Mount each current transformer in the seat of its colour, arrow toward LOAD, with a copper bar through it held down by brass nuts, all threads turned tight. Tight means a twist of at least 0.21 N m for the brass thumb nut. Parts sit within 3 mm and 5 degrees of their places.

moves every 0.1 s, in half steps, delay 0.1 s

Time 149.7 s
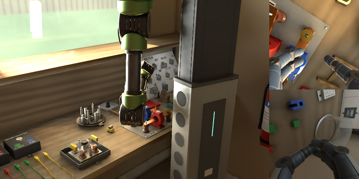C520 R639648705467579552441440554000t500495645i512503646m488503646e610619613 L492651602498600502406497535042t500529645i512471647m488471647e495623515

R508508520 L439502631515488528500
R509508522505500496500 L448494636514490531500
R509508522505500496500 L458490639513492534500
R509508524 L465486640511496534500
R511508524 L469490641508498531500
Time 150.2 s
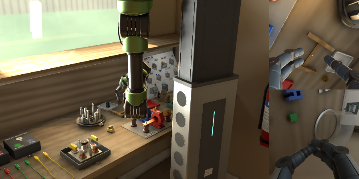C520 R641650710469578554440440552000t500495645i512503646m488503646e610618615 L480651629479597510406477526042t500530645i512471647m488471647e498625536

R514508525 L472504642506498526500
R516506526i500499500 L473520639500500517500
R523504532 L475534628496500500500
R528504534498500501500 L474538615493500481500
R531502535497500503500 L478534592489500466500
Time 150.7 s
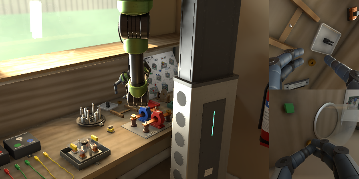C520 R644652716469578554439440552000t500495645i512503646m488503646e612616619 L474653656464593511411462525042t500530645i512471647m488471647e501620561

R529502531495500504500 L480524570487500456500
R527502530496500506500 L484516551487502451500
R523506532496500506500 L486512540487502451500
R512520536 L489516528490500457500
R502534538497500503500 L493520520493500466500
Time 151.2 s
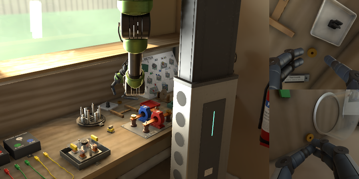C520 R650653723467579552441439554000t500495645i512503646m488503646e618611627 L471659671490599502404490527042t500530645i512471647m488471647e496612579

R495530530 L495516510496500478500
R496518517
L498502501
hold
hold
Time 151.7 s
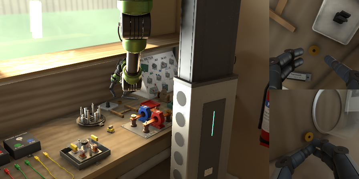C520 R650658728465579551442439554000t500495645i512503646m488503646e620607632 L470661674505600498404505527042t500530645i512471647m488471647e493608584

hold
hold
hold
R497496497
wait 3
R499498498
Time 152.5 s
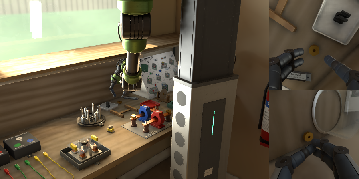C520 R650658728466579551442439554000t500495645i512503646m488503646e619608632 L470661674505600499404506527042t500530645i512471647m488471647e492608584

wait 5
R496508501
R491520505
R485534512
R482542520
R481544522
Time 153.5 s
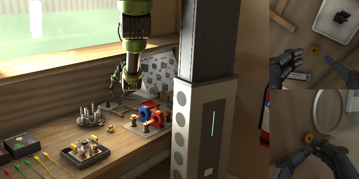C520 R649661729465579551442439554000t500495645i512503646m488503646e619607633 L470661674505600499404505527042t500530645i512471647m488471647e492608584

R483540522
R485532517
R489524511
R493514505
R498510501
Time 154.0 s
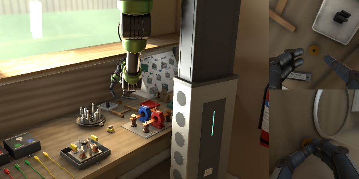C520 R646668734465579551442439554000t500495645i512503646m488503646e619605636 L470661674505600499404505527042t500530645i512471647m488471647e492608584

R499506498t500499500
Rm500499499
hold
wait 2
R498502494t500509495i500490495m500490495
R498502490t500519488i500482489m500482490
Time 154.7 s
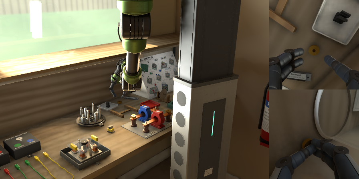C520 R646669734466579551442439554000t500496643i512503647m488503646e619605637 L470661674505600499404505527042t500530645i512471647m488471647e493608584

R499502481t500521486i500481488m500481489
R502498473t500515491i500484492m500485493
R504498466t500510495i500488495m500489495
R504498462t500506498i500491497m500491497
R503498464t500503500i500494498m500494498
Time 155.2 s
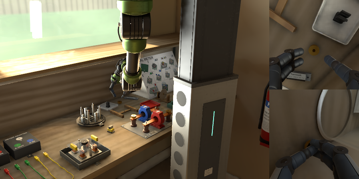C520 R646670731466579551442439554000t500499642i512501645m488501645e618607634 L470662674505600499404506527042t500530645i512471647m488471647e492608584

R504498466t500501500i500498498m500498499
R504498466t500501500i500499499
R503498464t500500501i500500499m500500499
R503498464t500498501i500501500m500501500
R504496466
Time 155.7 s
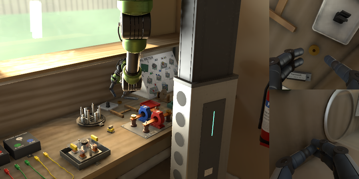C520 R647670725466579551442439554000t500496644i512502646m488502646e617611628 L470661674505600499404506527042t500530645i512471647m488471647e492608584

R504498466
R502498467t500498500
R501498476
R501496485
R502492493
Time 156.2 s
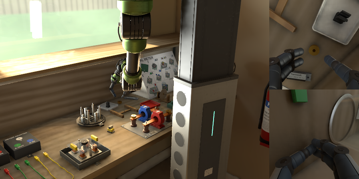C520 R647670719466579551442439554000t500496643i512503646m488503646e616613623 L470661674505600499404506527042t500530645i512471647m488471647e492608584

R500488496
R501478497
R499468498
R499458498
R499454496
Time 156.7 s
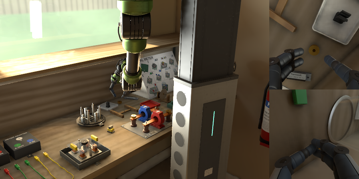C520 R648668718466579551442439554000t500496643i512503646m488503646e616614623 L470661674505600499404505527042t500530645i512471647m488471647e492608584

R499462496
hold
R499488498
hold
Rm500501500
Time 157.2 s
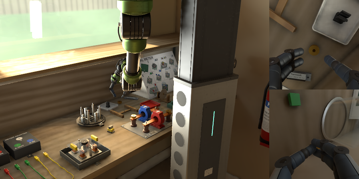C520 R647662718466579551442439554000t500496643i512503646m488503646e616614623 L470661674505600499404506527042t500530645i512471647m488471647e492608584

hold
R499498498
R499498503497498499500t500496501i500503500m500503500
R499498509494498496500t500492502i500507501m500507501
R498498518492496495500t500490502i500510501m500510501
R499498524488496492500
R498500529486494491500t500497500m500504500
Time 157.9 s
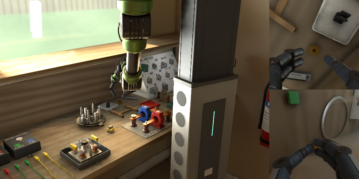C520 R648662719466580549441442555002t500489645i512508647m488509647e616612625 L470661674505600499404505527042t500530645i512471647m488471647e492608584

R497498531483494489500
R497498531483492489500
R497498531483492489500i500499500
R498498527486494491500t500501501
R499498520489496494500m500499500
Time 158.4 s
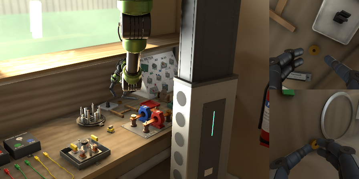C520 R647662725470587538435452558009t500486645i512513647m488512647e618606635 L470661674505600499404505527042t500530645i512471647m488471647e492608584

R498496511
R500496504497498497500
hold
hold
hold
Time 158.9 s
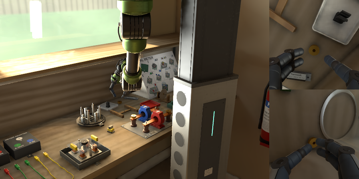C520 R647662728472590533432457559007t500487646i512512647m488512647e618602640 L470661674505600499404505527042t500530645i512471647m488471647e492608584

R497504499
R497514499
R496524501502502499500
R494532502
R494536502
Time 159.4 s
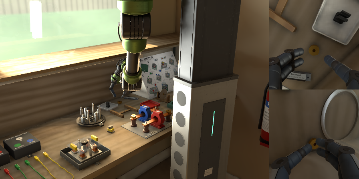C520 R647665729472590533432457559007t500487646i512512647m488512647e618602640 L470661674505600499404506527042t500530645i512471647m488471647e493608584

R494534500
R497526499
R497518499
R499512498
hold
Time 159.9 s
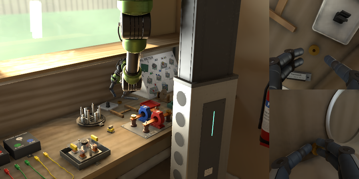C520 R646671729472590534432457559007t500487646i512512647m488512647e618602641 L470661674505600499404506527042t500530645i512471647m488471647e492608584

R499506498
R499506498
R499506496
R500506494
R500506489498500501500
R501506485
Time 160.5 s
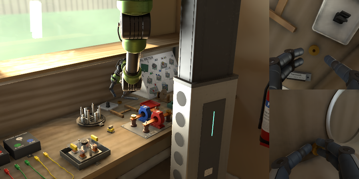C520 R647671729472590535432456559008t500487646i512512647m488513646e618602641 L470661674505600499404506527042t500530645i512471647m488471647e493608584

R501504480
R500504478m500497500
Rm500495500
Rm500494499
hold
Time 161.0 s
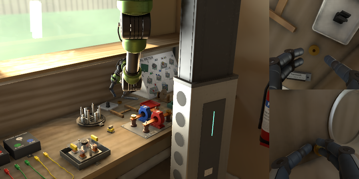C520 R647671727472590534432456559009t500487646i512512647m488515648e618604639 L470661674505600499404506527042t500530645i512471647m488471647e493608584

Rm500492498
hold
Rm500491498
Rm500491497
R502506493m500490497
R501506491
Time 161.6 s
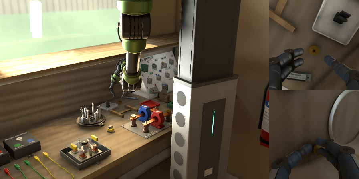C520 R647671727472590534432456559009t500487646i512512647m488514648e618604638 L470661674505600499404506527042t500530645i512471647m488471647e493608584

R504506488m500490497
R502506484
R504506481m500489496
R504506481
R502504482
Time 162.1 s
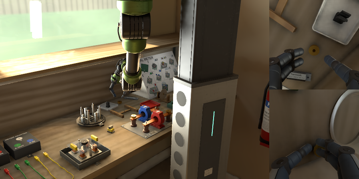C520 R647671725472590535432456559006t500487646i512512647m488509646e617605637 L470661674505600499404506527042t500530645i512471647m488471647e493608584

R502504484m500496499
R501504487m500497499
Rm500499500
Rt500499500m500505502
Rm500506502
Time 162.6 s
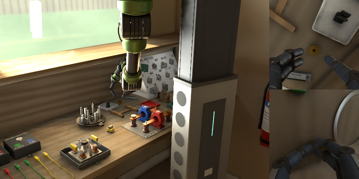C520 R648672723472590534432456559002t500489645i512512647m488505644e617606635 L470661674505600499404505527042t500530645i512471647m488471647e493608584

hold
Rt500498501m500503501
R499496498t500494501i500504500m500505501
R499488498t500483500i500512499m500513500
R501480497t500472500i500520500m500521500
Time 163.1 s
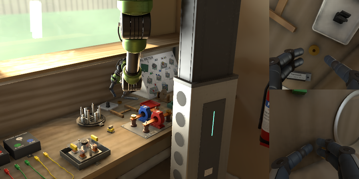C520 R648672723472590534432457559009t500487645i512513647m488513647e617606635 L470661674505600499404506527042t500530645i512471647m488471647e492608584

R503470497497504493500t500463498i500525500m500526500
R505462496492510486500t500457495i500527500m500528500
R506462498485516478500t500454492i500528500m500528500
R509462501481520473500t500465494i500528499m500528499
R509470501482520470500t500484502i500528499m500528499
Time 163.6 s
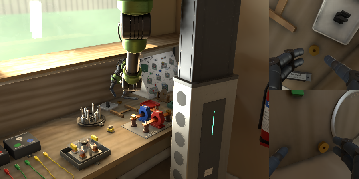C520 R649666723480593530433465565102t500431640i512550647m488551647e616606636 L470661674505600499404505527042t500530645i512471647m488471647e492608584

R509478501484518474500t500500506
R506486498486516475500t500505506
R506490500487516477500
R506494500484518476500
R508498499484520474500
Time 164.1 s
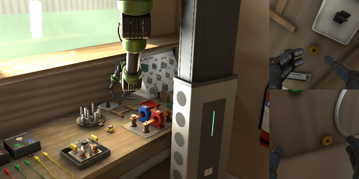C520 R651663723500598521437484576126t500425645i512574646m488574646e614603641 L470661674505600499404505527042t500530645i512471647m488471647e492608584

R508498499484518476500
R506498498488514479500
hold
hold
hold
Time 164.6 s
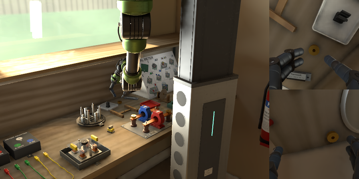C520 R653663723515598512443499582126t500425645i512574646m488574646e612598648 L470662674505600499404506527042t500530645i512471647m488471647e493608584

R499496498499502498500
hold
hold
R499498496
hold
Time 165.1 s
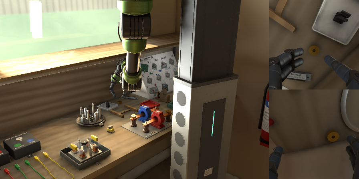C520 R653663723516598511444500583126t500425645i512574646m488574646e612597648 L470662674505600499404506527042t500530645i512471647m488471647e493608584

hold
hold
R500500494
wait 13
R499502498501500502500
R500510500
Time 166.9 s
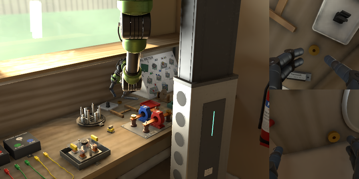C520 R653663723516598511444500583126t500425645i512574646m488574646e612597648 L470661674505600499404506527042t500530645i512471647m488471647e493608584

R500522500501498502500
R500530500
R499534498
R499530498500500500500
R499524496
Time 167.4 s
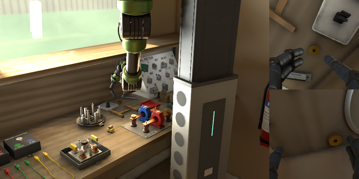C520 R653668723515598511444499583126t500425645i512574646m488574646e612596649 L470661674505600499404505527042t500530645i512471647m488471647e493608584

R499516498
hold
hold
R499500496
hold
